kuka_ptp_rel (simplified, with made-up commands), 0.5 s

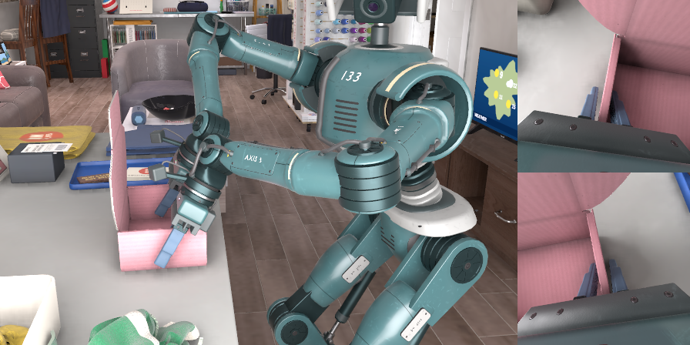R joints 113 8 -126 103 -106 68 -75, 497 -55 25, 50 -21 -84, -16 -98 14, 21. L joints 83 46 -92 111 52 -75 60, 531 181 24, 53 3 -85, -16 -98 -14, 21. Torso joints 280. Base. Camera 649 1105 485, -29 -90 -32, -95 31 0

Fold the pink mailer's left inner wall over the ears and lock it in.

R: PTP_REL {A1 0.69, A2 0.35, A3 0.49, A4 0.59, A5 0.45, A6 0.47, A7 -0.17}
R: GRIP(20.7)
L: PTP_REL {A1 1.09, A2 -0.12, A3 1.29, A4 0.94, A5 1.42, A6 -1.89, A7 -0.28}
L: GRIP(21.2)
SET_torso({t1 1.2})
